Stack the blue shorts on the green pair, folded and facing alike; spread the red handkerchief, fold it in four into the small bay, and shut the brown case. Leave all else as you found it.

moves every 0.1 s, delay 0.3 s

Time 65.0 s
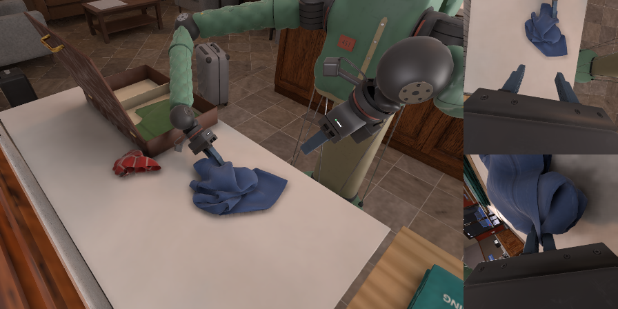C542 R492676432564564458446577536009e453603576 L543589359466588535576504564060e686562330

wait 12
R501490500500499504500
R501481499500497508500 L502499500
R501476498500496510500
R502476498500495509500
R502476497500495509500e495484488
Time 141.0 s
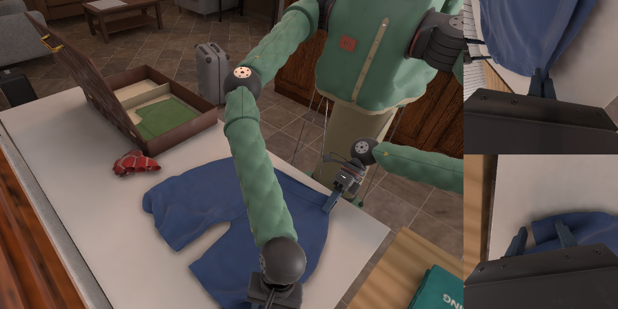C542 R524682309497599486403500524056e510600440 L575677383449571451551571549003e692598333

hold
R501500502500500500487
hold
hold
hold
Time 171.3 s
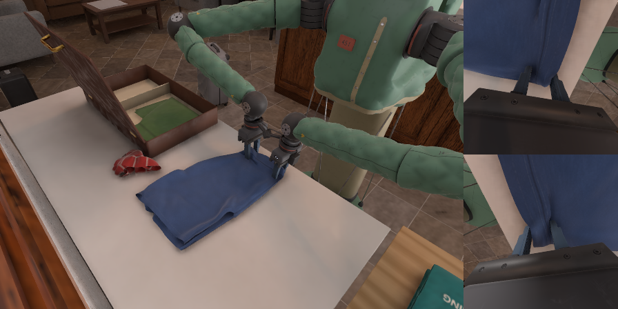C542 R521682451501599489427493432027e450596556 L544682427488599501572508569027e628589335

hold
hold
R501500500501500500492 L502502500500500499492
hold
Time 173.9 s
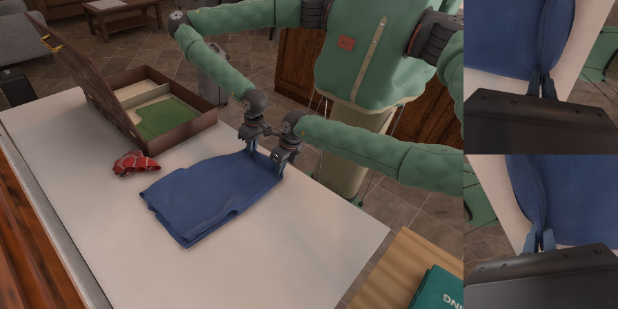C542 R521678451501599488427492432010e449593557 L544678427488599501572508568006e628586335

R495477494 L495477494
R494477493500500501500 L494476493499500501500
R492476491500500501500 L492476491e501484499
R490475490499500501500e499485496 L491475490499500501500e501483499
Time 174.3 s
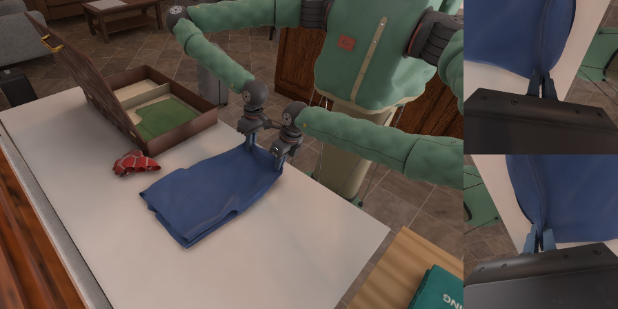C542 R519669449499599486428490432010e449588557 L542669425487599500572510569006e629581334

R489474488499500502500e498490498 L489474489499500501500e501484500
R488474487499500502500e499487495 L487474487499500501500e501485501
R486473486e499486494 L485473485498500501500
R485475486499500501500e499487496 L487475486499500501500
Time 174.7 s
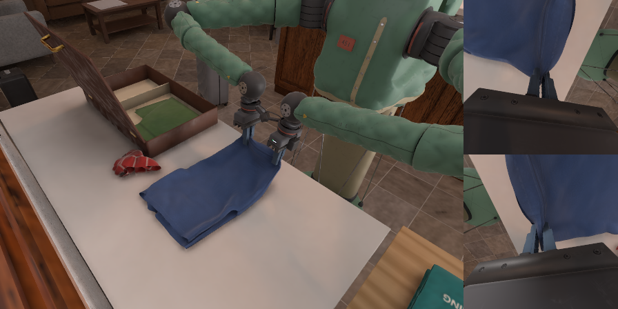C542 R514660446498599486428488432010e448583557 L538660421485599499572511569006e630573334

R491483491e500492495 L491483491499500501500
hold
hold
hold
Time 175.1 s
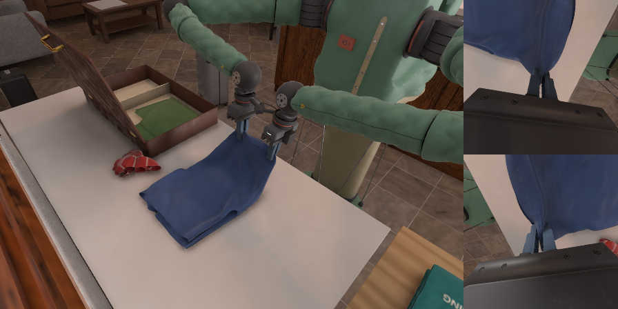C542 R508650440496599484428486432010e448577556 L532649415484599497572513568006e631567334

hold
hold
L502499500
hold
L502499500
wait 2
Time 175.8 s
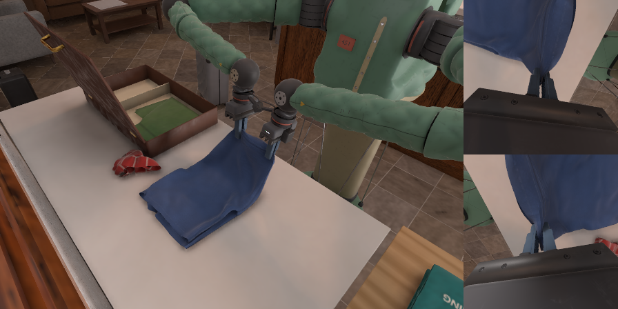C542 R508649439496599484428486432010e448577556 L531649415484599497572514568006e630567334

R492491492501500499500 L492491491501500500500
R482483483502500498500 L482483482502500499500
R477480477502500498500 L477480476502500498500
R477482477502500498500 L477483477502500497500
R478485478502500498500 L478485478502500497500
R478487478502500498500e500495482 L478487479502500497500e492498502
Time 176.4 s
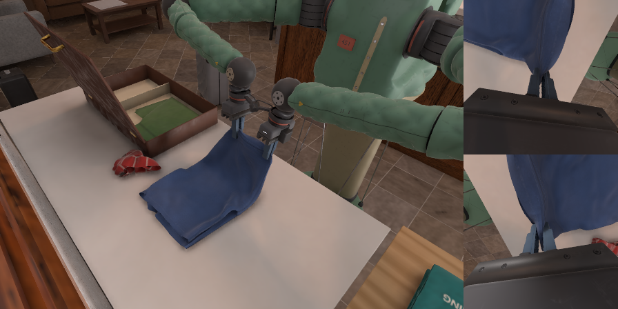C542 R502644434498599486428489432010e448575553 L525644409486599499572511569006e631565334

R478489479503500498500 L478489479502500498500e490500503
R478491478503500498500 L478491478503500498500e488502504
R478494478502500497500 L479494478503500497500e487504504
R478496479502500497500 L479496478502500497500e484506505
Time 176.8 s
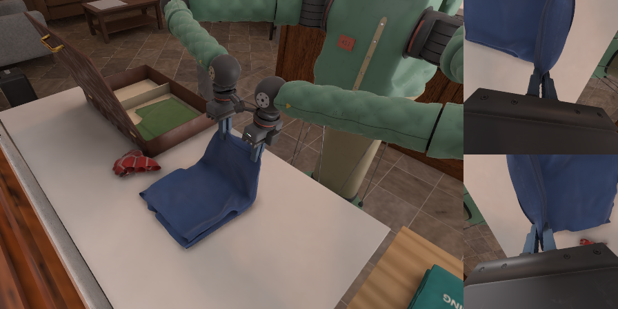C542 R493640425502599489427494432010e448572548 L516640401490599502572506569006e628563335

R478498479503500497500 L478498479502500497500e483509505
R478500479503500498500 L478501478503500497500e481511506
R477503477503500497500 L477504477503501497500e480510507
R476506477503499497500 L476507477503501497500
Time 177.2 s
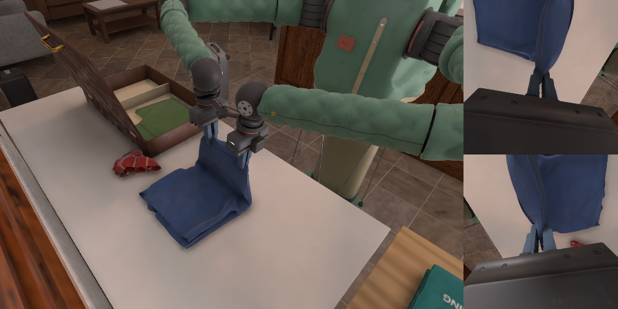C542 R484638416506600493427500431010e448572541 L507638392494600506573500569006e623564336

R477509477503499497500 L476509477503500497500
R476511477503500497500 L477511477503500496500
R478513479503500497500e506511466 L479513478503500496500
R478514480503500497500e506510467 L479514480503500497500
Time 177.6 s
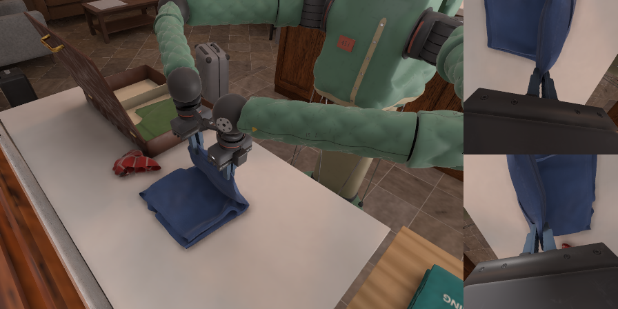C542 R472641405512599499428508431010e449574531 L495641381499599512573492568006e616568339

R480513481503500497500 L480514480503500497500e473517513
R483515482503500497500 L483517482503500497500
R483511483503500498500 L483511483502500497500
R485514485503500498500 L486514486502500497500
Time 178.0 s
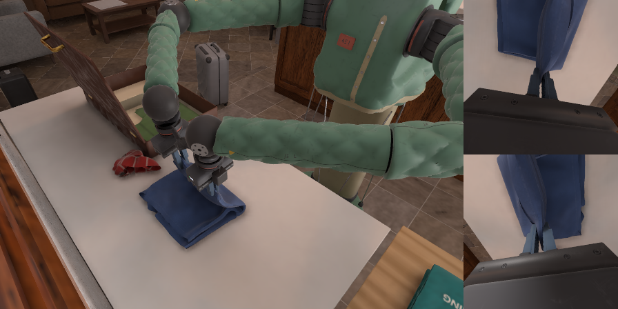C542 R463647397516599503428514432010e451578521 L487647373504599516572486567006e608573342

R485514487502500498500 L486514486502500498500
R486514486502500498500 L486515486502500498500
R487515487502499498500 L487516486502500497500
R488516488502499498500 L488516488502501497500e471517521
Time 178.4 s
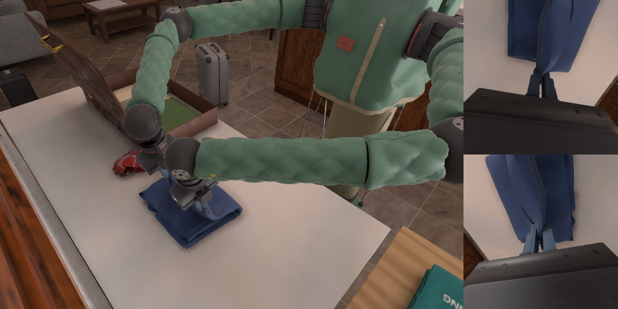C542 R456653390521598508429521432010e454582512 L480653366508598520572480567006e600578346

R488517488502500498500 L488516488502501498500e469517522
R489517489502500498500 L489516489502500498500
R491518490502500499500 L491518490502500498500
R491518491502500499500 L492519490501500498500
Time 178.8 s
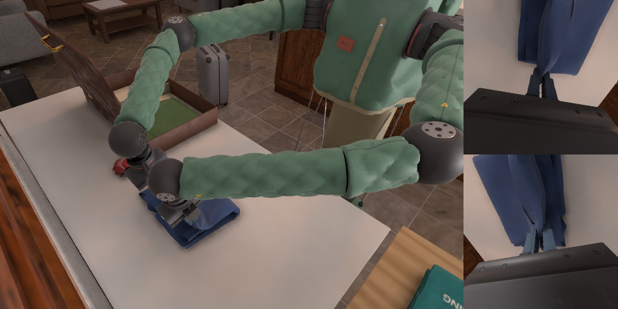C542 R450660385524596511431525433010e457586503 L473660361512596524571475565006e592583352

R492518491502500499500e518515466 L492519492501500498500
R493517493502500499500 L494518493501500498500
R497510496 L497510496
R500503499500500500500
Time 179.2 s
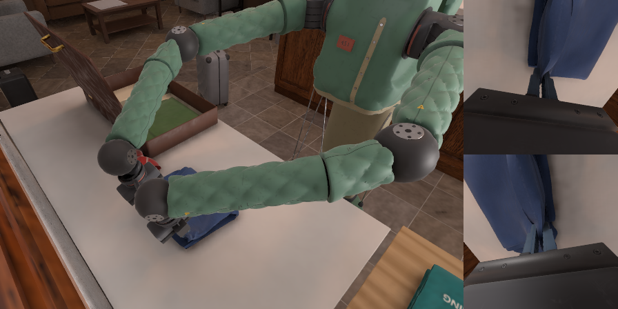C542 R446669381527595514431529434010e462591494 L469669356515595526571471565006e584589358

L502498501
hold
L502499500
hold
